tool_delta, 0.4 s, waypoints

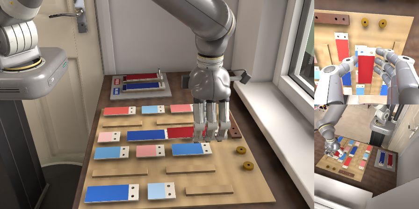R 118 441 635, 1 100 -2, 5 -2 -100, 47, tips 0 -37 176, 30 33 178, 0 33 178, -30 33 178. Camera 548, -1 50 87, 100 2 0

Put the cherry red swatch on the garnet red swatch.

R466355497501499499485t500504499i500498500m500498500r500498500
